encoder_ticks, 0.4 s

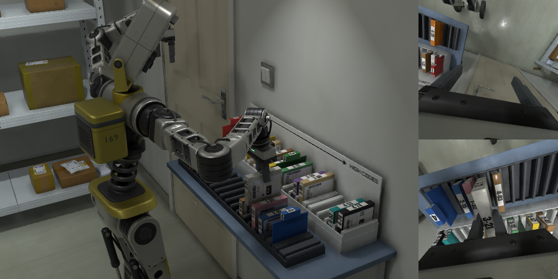R joints 81 98 -77 132 88 -86 42, 307 -376 173, 14 -2 -99, 12 99 0, 21. L joints 143 63 -112 93 115 -114 31, 380 360 396, 0 0 -100, 0 100 0, 110. Torso joints 486. Base. Camera -590 -1447 941, 50 76 -41, 83 -56 -3
2968,3162,1172,3553,3051,1072,2523,21,3677,2759,770,3102,3360,748,2400,110,486,0,0,2048

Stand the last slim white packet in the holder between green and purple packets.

2972,3161,1182,3552,3060,1061,2522,0,3677,2760,770,3102,3360,748,2400,110,486,0,0,2048
